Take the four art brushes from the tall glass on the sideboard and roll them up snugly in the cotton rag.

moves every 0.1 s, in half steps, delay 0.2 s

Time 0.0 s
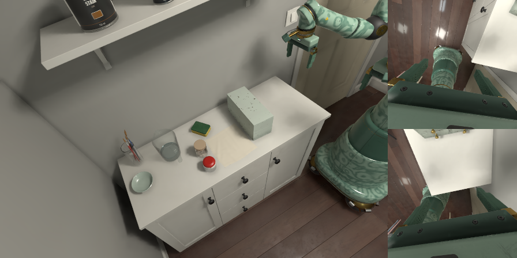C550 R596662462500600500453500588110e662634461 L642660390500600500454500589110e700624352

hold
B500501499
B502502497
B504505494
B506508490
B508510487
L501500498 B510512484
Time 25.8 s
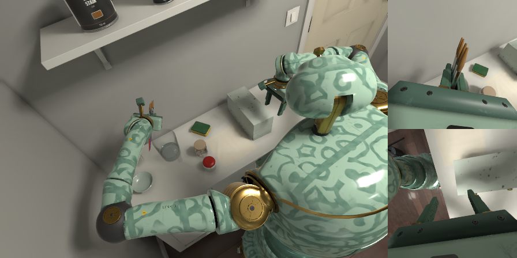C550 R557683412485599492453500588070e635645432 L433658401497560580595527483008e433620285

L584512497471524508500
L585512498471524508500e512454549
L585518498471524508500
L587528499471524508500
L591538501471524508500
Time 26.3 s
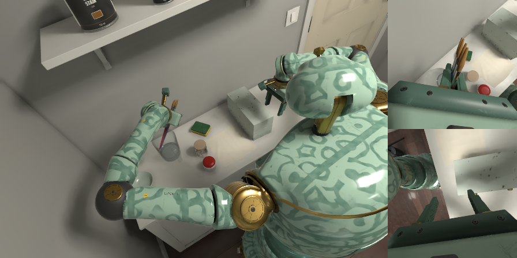C550 R557683412485599492453500588070e635645432 L455662400506579561585527455008e435610297

L593546505473522509500
L595552506473522509500
L596556504473524509500
L595556506473524509500e548482599
L595556506473522509500
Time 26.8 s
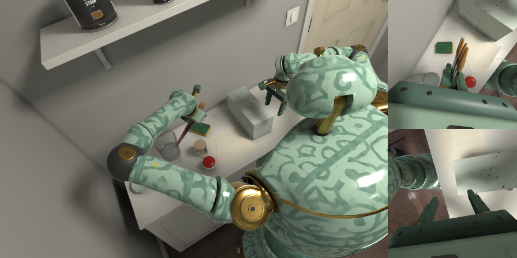C550 R557683412485599492453500588070e635645432 L479675401509592537571520433008e442604319

L595554506473522509500
L594554503474522508500
L588556505475522506500
L580560504478520505500
L565566504482516506500
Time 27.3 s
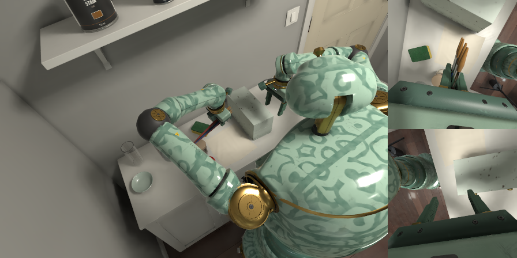C550 R557683412485599492453500588070e634645432 L504690403506599512554507416008e459605345

L548570506488510504500
L530576504e532546540
L517580503500502500500e522548532
L510578503e513550524
L505574503e512546519
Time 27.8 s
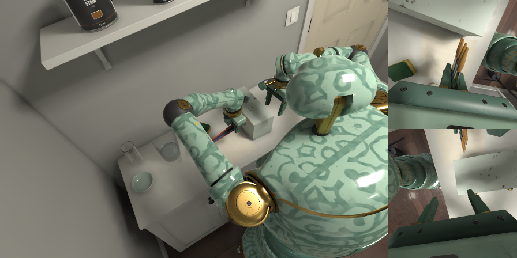C550 R557683412485599492453500588070e634645432 L516709404504600501547499412008e470617359

L503566502e511544516
L502560501
L500556500
L499546502
L500538500
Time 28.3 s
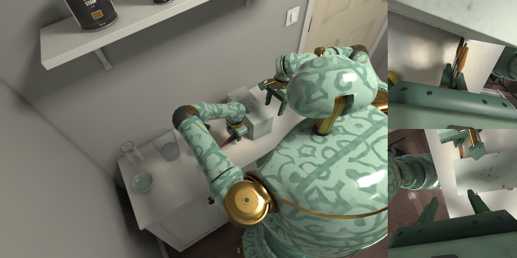C550 R557683412485599492453500588070e635645432 L517727404504600502546500411008e472629363

L500530500
L501518498e499520502
Le497512501
hold
hold
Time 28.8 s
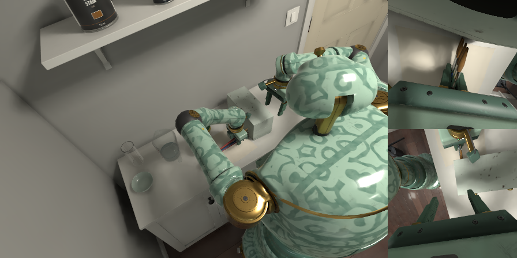C550 R557683411485599492453500588070e635645432 L517733404504600502546500411008e472634364

L501498498500500500510
L501494498
L500494500
hold
hold
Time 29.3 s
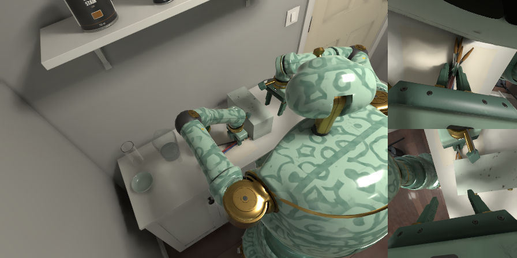C550 R557683412485599492453500588070e635645432 L517732404504600502546500411018e472634364

hold
hold
L501498498
hold
hold
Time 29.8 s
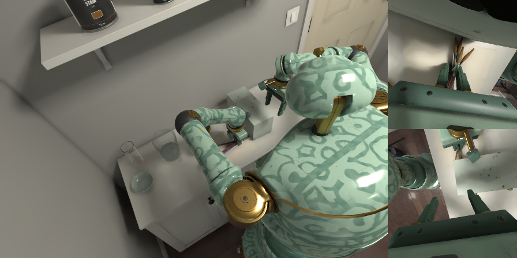C550 R557683412485599492453500588070e635645432 L517732404504600502546500411018e472633364

hold
hold
hold
L498500499
hold
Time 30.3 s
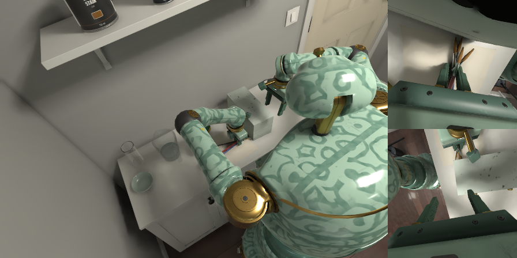C550 R557683412485599492453500588070e635645432 L517732404504600502546500411018e472633364

hold
hold
hold
R501498498500500500460 L501498498500500500540
R501498498500500500460 L501498498500500500540
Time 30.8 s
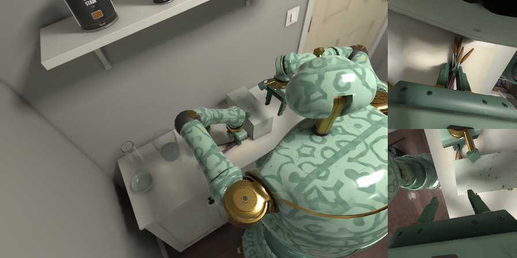C550 R557683412485599492453500588070e635645432 L517732404504600502546500411018e472634364

R500500500500500500460 L501500498500500500540
R500500500 L500500500500500500540
L500500500500500500534
hold
L499492497
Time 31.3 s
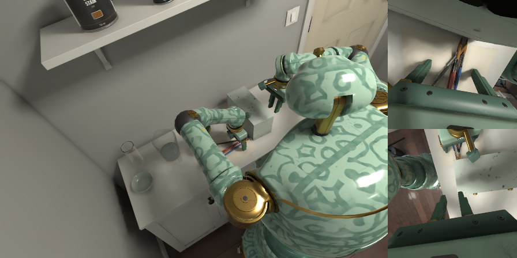C550 R557683412485599492453500588028e635645432 L517732404504600502546500411100e472634364

L498480496
L491472495
L482468491
R487506490502500497500 L471472487501500498500
R464518471506500490500 L457476483502500497500
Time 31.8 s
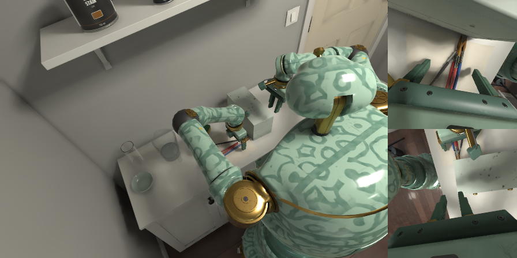C550 R557683412485598492453500588028e635645432 L515727403504600502546500411100e470630362

R446526458509500485500 L442484476503500495500
R438528455510500483500 L431492472502500492500
R440530456510500483500 L425498469502500492500
R444534457509500485500 L423502469504500493500
R443540459508500486500 L440502475503500495500
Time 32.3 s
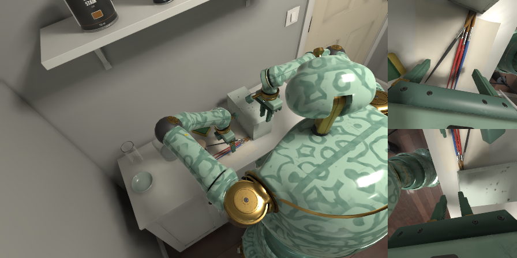C550 R544690402498600499453500588028e610643436 L499724397509599504546500411100e454628350

R442548460506500490500e405524480 L471500487
R448554466505500491500e420536475 L493500496
R455562470504500493500
R462568474503500495500
R470572480
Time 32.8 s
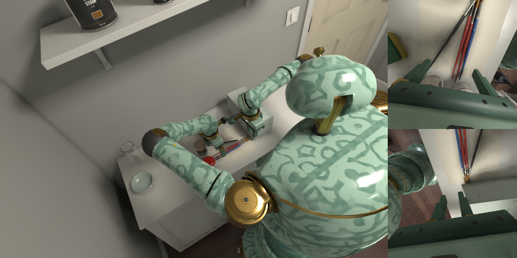C550 R530703393509600505453500588028e586649430 L491724394511599506546500411100e448629344

R479576488501500498500
R488580493e493566477
R493564496e500556481
R499532497e505530491
Re503508499
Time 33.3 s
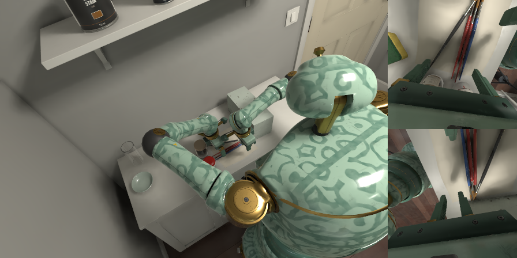C550 R524722389511599506453500588028e580663424 L491724394511599506546500411100e448629344

hold
R502500501500500500500
R500510500 L499504502500500500510
R499526497 L495514504
R498534496 L494522506
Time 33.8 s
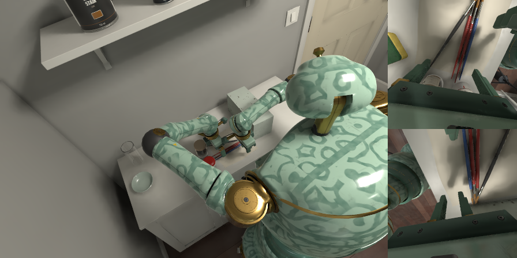C550 R524724389511599506453500588028e580664424 L491725394511599506546500411105e448629344

R497534498 L494526506
R497530498 L496524502
R499526497 L497524501
R501518498 L500518500
L500510500
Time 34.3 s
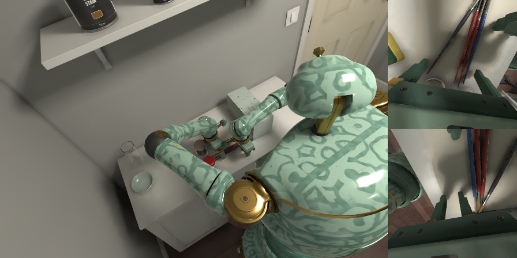C550 R523732389511599506453500588028e580670422 L490731395511599505546500411110e449634345

hold
hold
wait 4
L497500501
hold
hold
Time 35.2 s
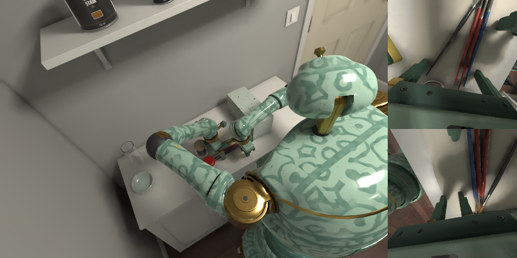C550 R523732389510599506453499588028e580670422 L490732395511599506546500411110e449635345

hold
L501498498500500500494
L502498497
L504500493500500500494e496504495
L505500489e492510490
L506500487500500500494e492510490
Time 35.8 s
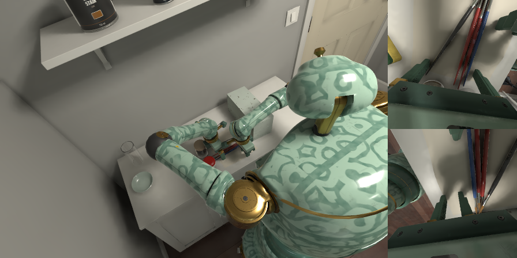C550 R523732389510599506453499588028e580670422 L490732395511599506546500411098e448635345

L506500490e494510491
L506500490500500500494
L506500490
L502500492500500500494
L503500495
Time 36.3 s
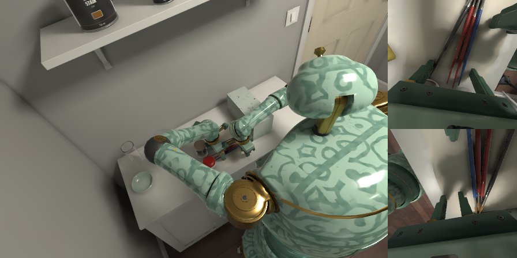C550 R523732389510599506453499588028e580670422 L492732392511599506546500411086e447637343

L501500498500500500494
hold
L500500500500500500494
L500500500
L500500500500500500494
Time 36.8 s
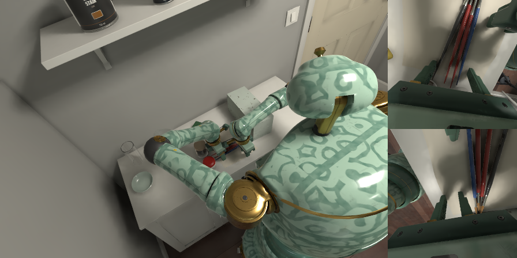C550 R523732389510599506453499588028e580670422 L492732391511599506546500411068e447637342

hold
L499500502500500500494
hold
L500500500500500500494
hold
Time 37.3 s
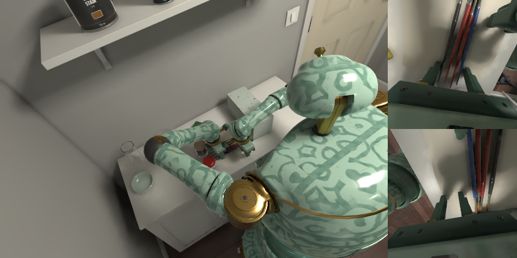C550 R523732389510599506453499588028e580670422 L492732391511599506546500411056e447637342

L498500499500500500494
hold
L499500502500500500494
hold
L500500500498500499494
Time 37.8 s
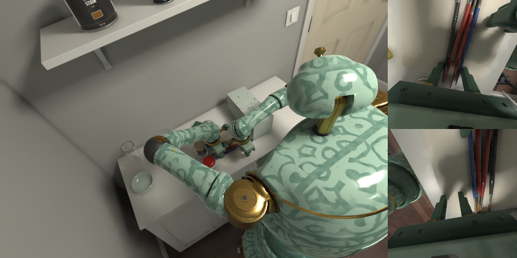C550 R523732389510599506453499588028e580670422 L492732391511599506546500411038e447637342

hold
L500500500500500500496
hold
hold
hold
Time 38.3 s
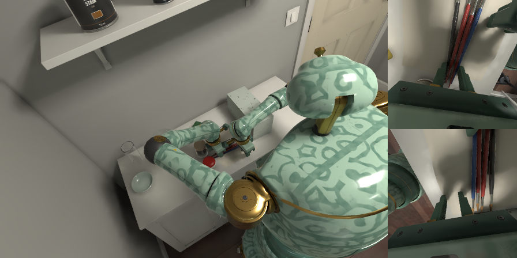C550 R523732389510599506453499588028e580670422 L492732391511599506546500411028e447637343

hold
hold
R503512499 L500500500500500500503
R503508499 L498496499
L501484494
L507472485
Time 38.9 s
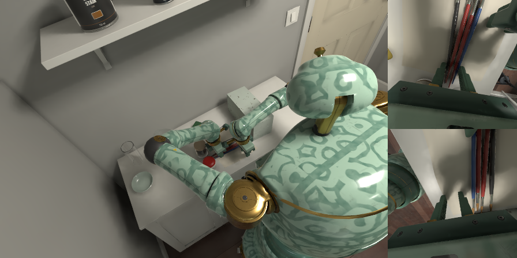C550 R523732389510599506453500588028e580670422 L492732391511599506546500411031e447637342

L517472473
L522482460
L526498450
L527508448
L522520460
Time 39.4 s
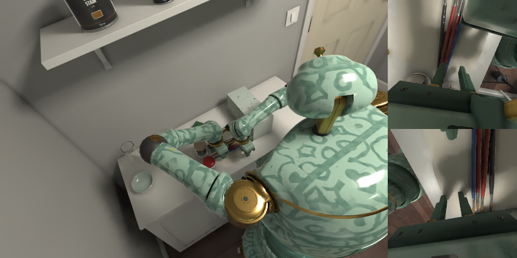C550 R523732389510599506453500588028e580670422 L496727383511599506546500411031e445632340

L517526473
L508528486
L504526493
L501516498
hold
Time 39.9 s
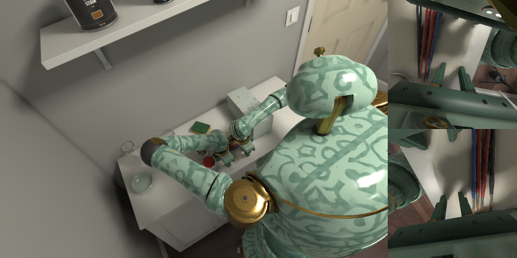C550 R523732389510599506453500588028e581670422 L500733376511599506546500411031e445636340

hold
hold
hold
hold
hold
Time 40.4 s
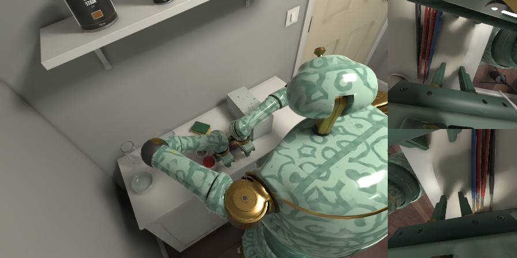C550 R523732389510599506453500588028e581670422 L500733376511599506546500411031e445636340

hold
hold
R501508503501500498472 L499508502501500498469
R499508506 L498506503
R497508510 L497506505
